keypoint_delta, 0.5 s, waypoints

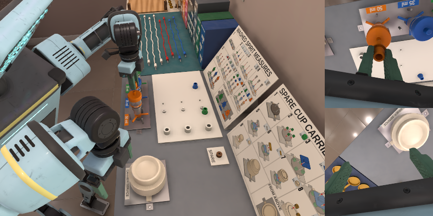R -139 517 279, 0 100 0, 41 0 91, 110. L -131 549 673, 0 100 0, 29 -1 96, 20. Base. Camera 755, -3 71 70, 100 4 0

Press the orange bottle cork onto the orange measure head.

R500500500 L493507500493499482505499519 B500500500
